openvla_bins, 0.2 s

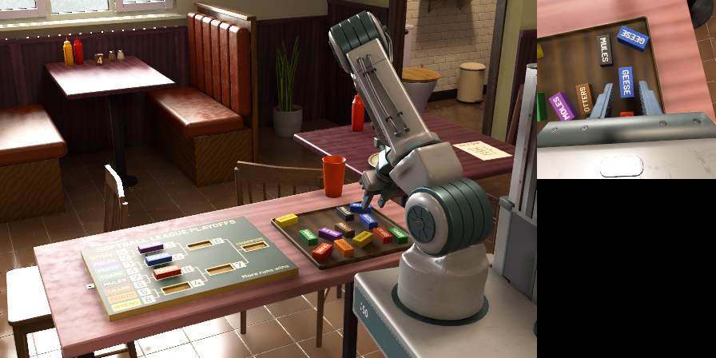R 273 64 1662, -16 61 78, 95 -12 29, 36. Base. Camera 748, -1 -93 -37

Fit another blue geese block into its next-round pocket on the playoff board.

126 132 133 128 128 128 84 128 128 128
